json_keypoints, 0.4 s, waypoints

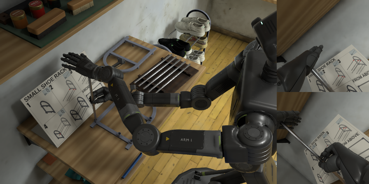R 686 -2 178, 59 81 0, 80 -58 16, 5, tips 15 37 124, 21 57 126, 4 56 125, -12 54 122, -27 53 109. L 729 -18 326, 54 -16 -83, -79 24 -56, 30, tips 55 -104 75, 27 -144 96, 5 -154 102, -18 -145 98, -39 -120 89. Base. Camera 195 765 1170, 22 -65 -73, -95 -32 0
{"right": {"points": [614.8, -98.7, 178.0, 675.8, 5.4, 175.6, 695.7, -9.2, 179.6], "thumb": [15.2, 36.8, 124.4], "index": [21.4, 57.2, 125.7], "middle": [4.2, 56.2, 125.0], "ring": [-12.1, 54.0, 121.6], "little": [-27.4, 53.1, 109.0]}, "left": {"points": [664.4, 1.3, 425.3, 709.2, -11.9, 312.0, 748.7, -23.7, 339.9], "thumb": [55.4, -103.8, 74.7], "index": [26.6, -143.7, 96.4], "middle": [4.8, -153.6, 101.9], "ring": [-17.7, -144.8, 97.7], "little": [-39.3, -120.2, 88.7]}, "base": [0.0, 0.0, 0.000]}

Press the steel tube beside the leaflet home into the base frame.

{"right": {"points": [614.8, -98.7, 175.5, 677.8, 3.9, 172.0, 693.7, -7.7, 175.2], "thumb": [16.2, 51.8, 119.5], "index": [20.8, 47.6, 122.8], "middle": [4.3, 53.8, 123.9], "ring": [-12.1, 51.0, 119.6], "little": [-27.5, 52.8, 109.0]}, "left": {"points": [664.2, 1.2, 400.2, 709.1, -11.9, 286.8, 748.9, -23.7, 315.0], "thumb": [55.5, -103.7, 74.7], "middle": [4.8, -152.7, 102.6], "little": [-39.8, -122.5, 85.5]}, "base": [0.1, -0.6, 0.000]}
